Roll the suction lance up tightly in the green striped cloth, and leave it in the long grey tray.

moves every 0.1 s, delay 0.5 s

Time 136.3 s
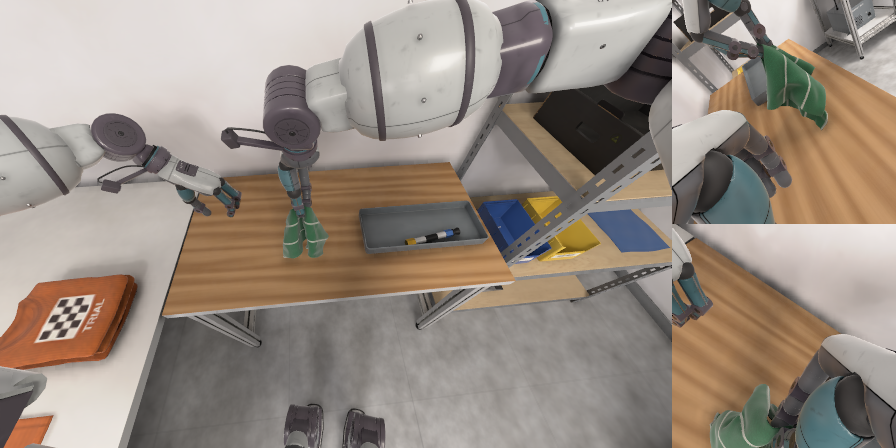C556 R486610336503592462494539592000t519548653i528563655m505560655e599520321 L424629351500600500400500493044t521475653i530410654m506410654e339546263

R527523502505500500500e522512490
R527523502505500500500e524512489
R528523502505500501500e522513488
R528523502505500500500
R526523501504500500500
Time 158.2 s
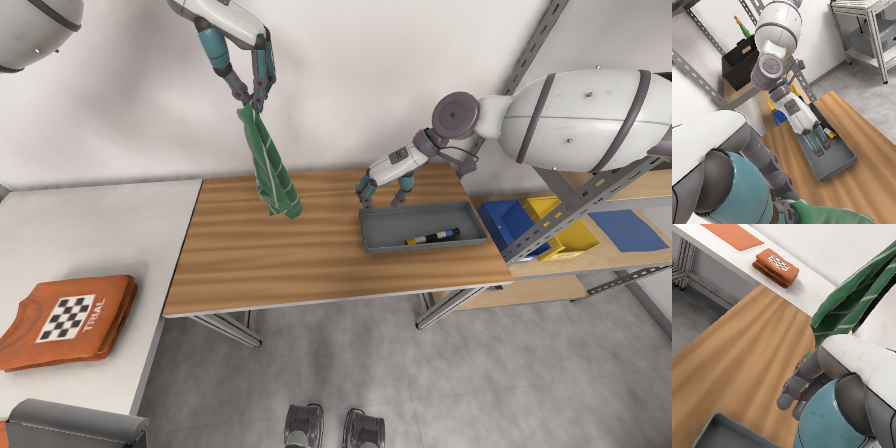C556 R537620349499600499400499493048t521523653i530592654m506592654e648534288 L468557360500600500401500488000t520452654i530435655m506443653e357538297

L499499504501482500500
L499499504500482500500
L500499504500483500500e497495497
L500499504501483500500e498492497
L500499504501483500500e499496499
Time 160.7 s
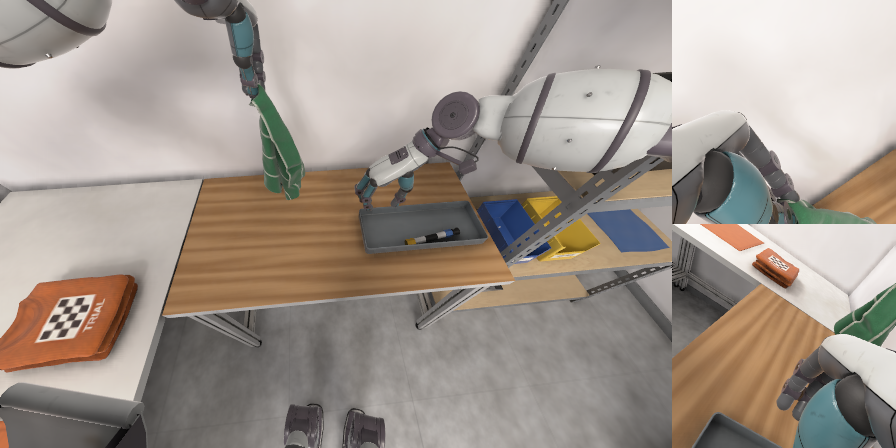C556 R537620349499600499400499493048t521523653i530592654m506592654e648534288 L466555371501600500508500400000t519451654i530435655m506443653e363530303

L500499502500492501500
hold
hold
hold
hold
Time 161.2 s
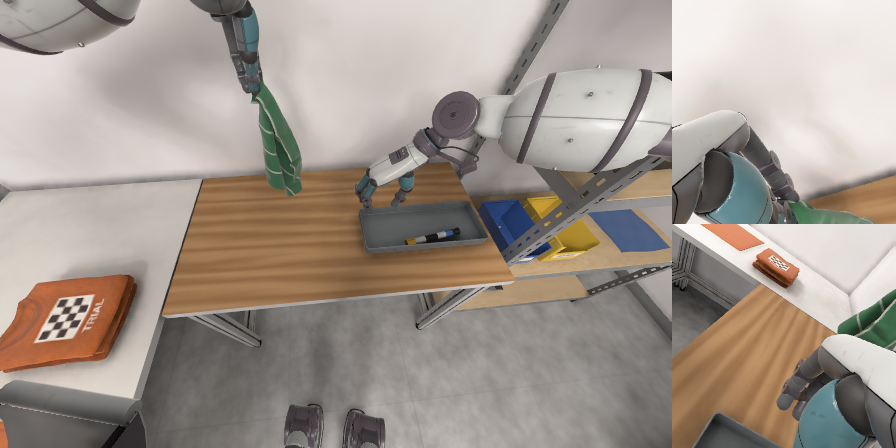C556 R537619349499600499400499493048t521523653i530592654m506592654e648534288 L466554373501600500537500407000t519451654i530435655m506443653e369527310

hold
hold
hold
hold
hold
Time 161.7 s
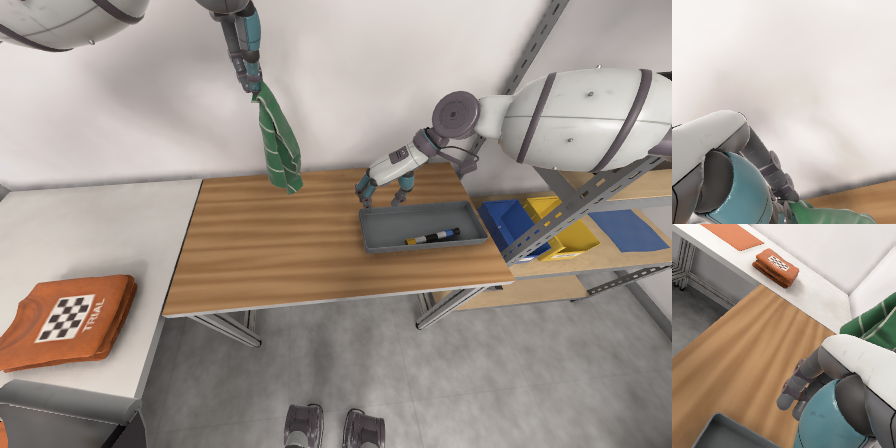C556 R537619349499600499400499493048t521523653i530592654m506592654e648534288 L466554373500600500541500409000t519451654i530435655m506443653e371526312

hold
hold
hold
hold
hold
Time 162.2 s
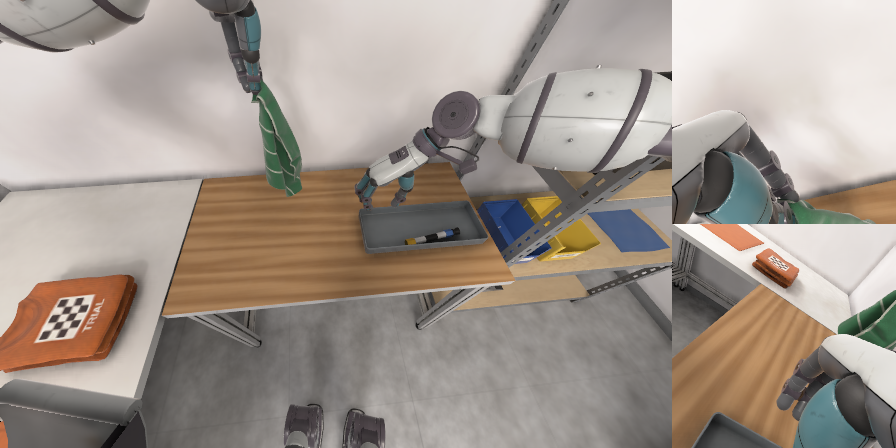C556 R537619349499600499400499493048t521523653i530592654m506592654e648534288 L466554373500600500541500409000t519451654i530435655m506443653e371526312

hold
hold
hold
hold
hold
hold
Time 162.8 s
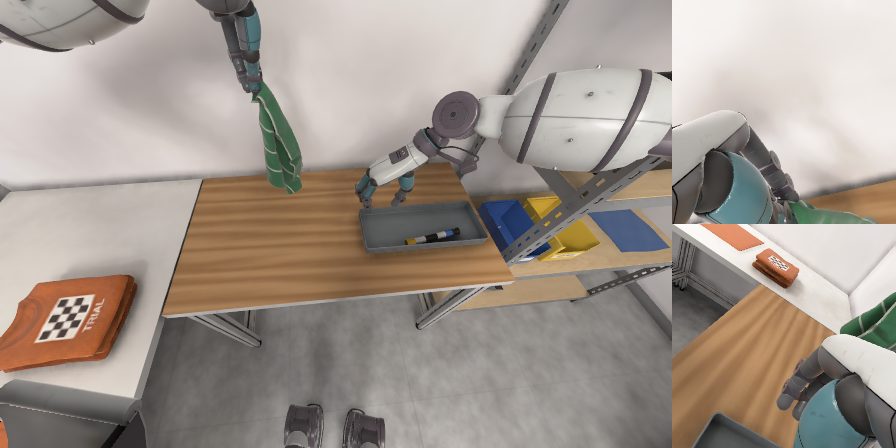C556 R537619349499600499400499493048t521523653i530592654m506592654e648534288 L466554373500600500541500409000t519451654i530435655m506443653e371526312

hold
hold
hold
hold
hold
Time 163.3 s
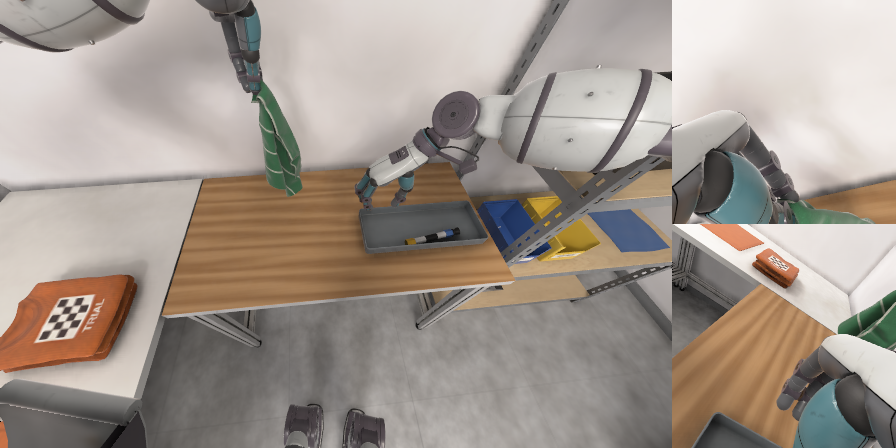C556 R537619349499600499400499493048t521523653i530592654m506592654e648534288 L466554373500600500541500409000t519451654i530435655m506443653e371526312

hold
hold
hold
hold
hold
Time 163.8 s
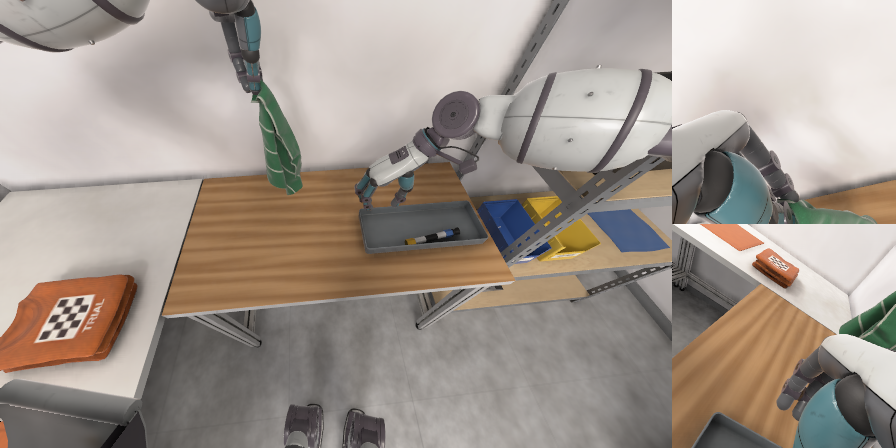C556 R537619349499600499400499493048t521523653i530592654m506592654e648534288 L466554373500600500541500409000t519451654i530435655m506443653e371526312

hold
hold
hold
hold
hold
